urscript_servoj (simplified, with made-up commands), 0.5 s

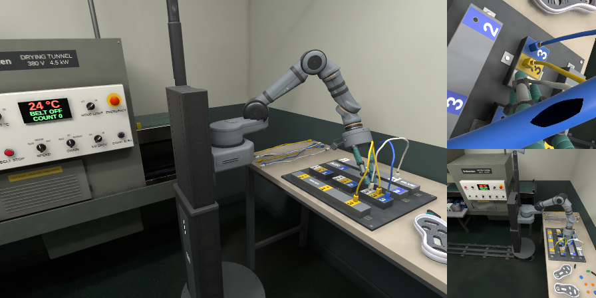R joints -7 41 42 106 -71 38 24, 493 -343 925, -9 -51 -86, -24 -82 52, 17. Torso joints 792. Base. Camera -355 -874 1385, 39 86 -34, 90 -43 -5
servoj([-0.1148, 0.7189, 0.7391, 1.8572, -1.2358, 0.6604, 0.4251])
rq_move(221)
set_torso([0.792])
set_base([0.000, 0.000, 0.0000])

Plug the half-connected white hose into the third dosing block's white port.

servoj([-0.1171, 0.7361, 0.7706, 1.8556, -1.2552, 0.6180, 0.4576])
rq_move(255)
set_base([0.000, 0.000, -0.0002])
